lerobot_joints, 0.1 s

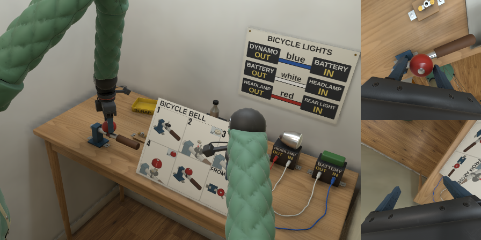R joints 90 27 -81 99 -91 98 -107, 792 10 252, 0 0 -100, 0 100 0, 110. L joints 138 8 136 132 68 25 -95, 464 576 116, -1 0 -100, 17 -99 0, 65. Torso joints 691. Base. Camera 492 -628 917, 18 82 -55, 98 -19 4
{"right_j1.pos": 89.5, "right_j2.pos": 26.6, "right_j3.pos": -80.8, "right_j4.pos": 99.4, "right_j5.pos": -90.8, "right_j6.pos": 98.2, "right_j7.pos": -107.3, "right_grip.pos": 100, "left_j1.pos": 138.4, "left_j2.pos": 8.3, "left_j3.pos": 136.0, "left_j4.pos": 131.9, "left_j5.pos": 67.7, "left_j6.pos": 25.3, "left_j7.pos": -94.8, "left_grip.pos": 59, "t1.pos": 691.1, "forward.pos": 0.0, "left.pos": 0.0, "turn_left.pos": 0.0}

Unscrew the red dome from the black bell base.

{"right_j1.pos": 89.5, "right_j2.pos": 26.6, "right_j3.pos": -80.8, "right_j4.pos": 99.3, "right_j5.pos": -90.8, "right_j6.pos": 98.2, "right_j7.pos": -107.4, "right_grip.pos": 100, "left_j1.pos": 140.8, "left_j2.pos": 10.8, "left_j3.pos": 137.6, "left_j4.pos": 132.0, "left_j5.pos": 63.8, "left_j6.pos": 22.0, "left_j7.pos": -105.6, "left_grip.pos": 23, "t1.pos": 691.2, "forward.pos": 0.0, "left.pos": 0.0, "turn_left.pos": 0.0}
